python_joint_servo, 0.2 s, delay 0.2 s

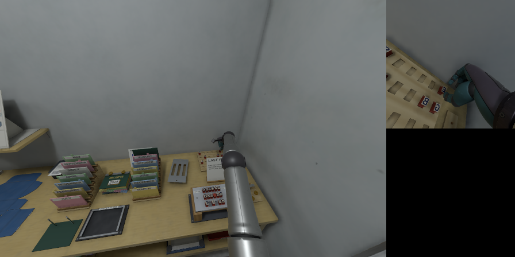R joints 9 77 -16 31 32 35 -34, 843 -144 63, 5 -10 -99, 100 8 4, 13, tips 15 27 124, 15 67 125, 6 43 74, -10 41 66, -21 38 59. Torso joints 658. Base. Camera 34 147 785, 84 -6 -54, -7 -100 0
arm.servo_j([0.149, 1.346, -0.272, 0.544, 0.562, 0.607, -0.590])
arm.gripper.move(0.013)
arm.move_thumb(0.015, 0.027, 0.124)
arm.move_index(0.015, 0.067, 0.125)
arm.move_middle(0.006, 0.043, 0.074)
arm.move_ring(-0.010, 0.041, 0.066)
arm.move_little(-0.021, 0.038, 0.059)
torso.move(0.658)
base.move(0.000, 0.000, 0.000)

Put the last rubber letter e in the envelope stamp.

arm.servo_j([0.155, 1.380, -0.266, 0.519, 0.563, 0.591, -0.592])
arm.move_index(0.015, 0.066, 0.125)
arm.move_middle(0.006, 0.044, 0.074)
arm.move_little(-0.021, 0.039, 0.059)
